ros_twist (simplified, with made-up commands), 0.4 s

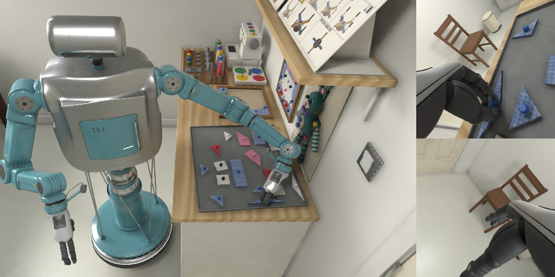R 422 -185 47, 0 0 -100, 100 0 0, 96, tips 15 -12 123, 21 106 124, 4 106 125. L 422 547 32, 0 0 -100, -65 76 0, 19, tips 15 -30 125, 24 -64 126, 7 -64 125. Base. Camera 1007 38 986, -69 28 -67, 32 95 6

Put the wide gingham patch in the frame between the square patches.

right_twist: {linear: {x: 0.000, y: 0.000, z: 0.000}, angular: {x: 0.00, y: 0.00, z: 0.00}}
right_gripper: {position: 0.096}
right_thumb: {thumb_x: 0.000, thumb_y: 0.000, thumb_z: 0.000}
right_index: {index_x: 0.000, index_y: 0.000, index_z: 0.000}
right_middle: {middle_x: 0.000, middle_y: 0.000, middle_z: 0.000}
left_twist: {linear: {x: 0.002, y: -0.001, z: -0.007}, angular: {x: 0.00, y: 0.00, z: 0.00}}
left_gripper: {position: 0.007}
left_thumb: {thumb_x: 0.000, thumb_y: -0.002, thumb_z: -0.002}
left_index: {index_x: 0.000, index_y: 0.019, index_z: 0.000}
left_middle: {middle_x: 0.000, middle_y: 0.016, middle_z: 0.000}
cmd_vel: {linear: {x: 0.000, y: 0.000}, angular: {z: 0.000}}
